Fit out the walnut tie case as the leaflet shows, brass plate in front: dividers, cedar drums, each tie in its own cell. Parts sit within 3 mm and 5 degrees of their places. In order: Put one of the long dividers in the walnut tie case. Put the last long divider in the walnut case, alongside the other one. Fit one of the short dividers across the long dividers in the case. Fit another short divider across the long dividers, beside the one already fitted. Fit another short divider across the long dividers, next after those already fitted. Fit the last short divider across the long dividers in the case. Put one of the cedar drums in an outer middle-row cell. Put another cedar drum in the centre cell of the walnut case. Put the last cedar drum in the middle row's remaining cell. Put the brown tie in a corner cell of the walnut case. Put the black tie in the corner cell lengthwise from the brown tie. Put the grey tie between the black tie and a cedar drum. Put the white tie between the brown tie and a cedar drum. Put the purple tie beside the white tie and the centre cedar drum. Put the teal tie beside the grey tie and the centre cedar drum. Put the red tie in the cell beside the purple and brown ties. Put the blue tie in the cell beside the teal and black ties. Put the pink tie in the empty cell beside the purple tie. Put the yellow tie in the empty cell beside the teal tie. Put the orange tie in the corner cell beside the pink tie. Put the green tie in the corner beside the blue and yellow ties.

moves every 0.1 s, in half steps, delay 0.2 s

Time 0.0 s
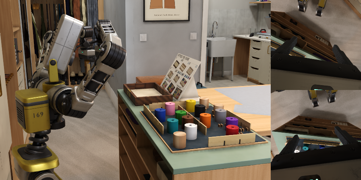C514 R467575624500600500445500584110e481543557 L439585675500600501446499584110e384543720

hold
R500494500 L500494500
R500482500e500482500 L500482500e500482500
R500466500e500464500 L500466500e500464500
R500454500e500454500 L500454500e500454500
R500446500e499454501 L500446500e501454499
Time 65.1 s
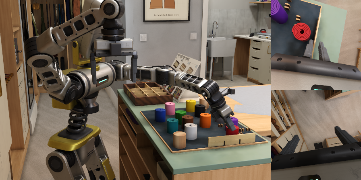C514 R485555495500600500597500523110e424534513 L607632585552585510520500402018e538582639

L500542500
L499522499
L500506500
hold
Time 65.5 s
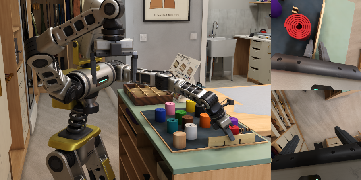C514 R485555495500600500597500523110e424534513 L607641585552585511520500402018e537587638

L500500500500500500482
L500500500
hold
hold
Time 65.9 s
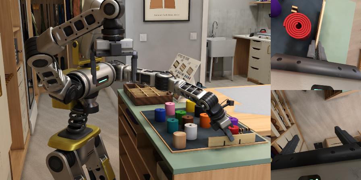C514 R485555495500600500597500523110e424534513 L607641585552585510520500402004e537587638

hold
hold
L500474500
L500444500
L500412500
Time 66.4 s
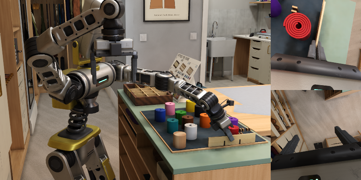C514 R486555495500600500597500523110e424534513 L607640585552585511520500402004e537586639

L498404506
L492428533
L485466562
L481490588500502500500
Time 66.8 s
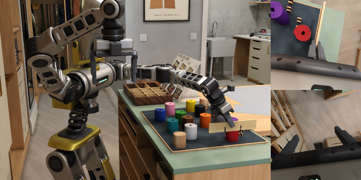C514 R485556495500600500597500523110e424534513 L606622588553584510520500402004e540577644

L475496601
L473500609500502503500
L473500609500502503500
L473500609
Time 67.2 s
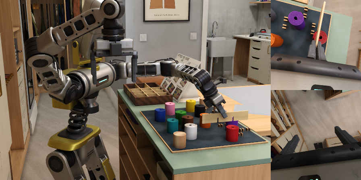C514 R485555495500600500597500523110e424534513 L601620608553584509519499402004e546575670

L473500609500502500500
L473500609500504500500
L473500609
L473500609500502503500
